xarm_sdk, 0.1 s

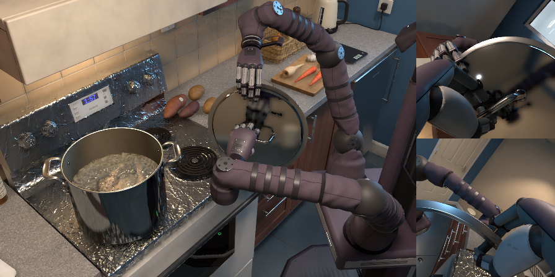R 473 4 433, 6 40 -91, 13 90 41, 0, tips 16 39 138, 22 51 141, 5 48 140, -12 46 136, -27 46 119. L 476 63 319, -30 -83 -47, 24 41 -88, 0, tips 14 -38 139, 21 -45 141, 4 -45 139, -13 -43 136, -27 -49 121. Camera 655 1115 1130, -3 -79 -61, -100 5 -1
right.set_servo_cartesian([472.8, 3.7, 433.2, 156.1, 0.2, 171.7])
right.set_gripper_position(0)
right.move_thumb(16.0, 39.0, 138.5)
right.move_index(21.8, 50.6, 140.7)
right.move_middle(4.9, 48.5, 139.7)
right.move_ring(-12.2, 45.9, 136.5)
right.move_little(-27.2, 46.3, 119.5)
left.set_servo_cartesian([475.6, 62.9, 319.1, -118.2, 4.2, 157.6])
left.set_gripper_position(0)
left.move_thumb(14.4, -38.2, 138.6)
left.move_index(21.3, -45.2, 140.7)
left.move_middle(4.1, -44.7, 138.9)
left.move_ring(-12.6, -43.2, 136.3)
left.move_little(-27.4, -49.3, 120.5)

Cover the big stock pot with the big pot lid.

right.set_servo_cartesian([474.6, -3.2, 435.2, 151.6, -0.2, 173.2])
right.set_gripper_position(2)
right.move_thumb(11.3, 70.5, 122.5)
right.move_index(17.2, 23.1, 123.7)
right.move_middle(4.6, 40.6, 134.8)
right.move_ring(-12.1, 43.4, 134.9)
right.move_little(-27.0, 45.0, 118.9)
left.set_servo_cartesian([476.3, 64.8, 326.6, -120.2, 2.4, 159.0])
left.move_thumb(18.4, -63.2, 128.6)
left.move_index(18.3, -29.2, 132.7)
left.move_middle(4.1, -39.7, 136.9)
left.move_ring(-12.5, -42.2, 136.2)
left.move_little(-27.2, -48.3, 119.9)
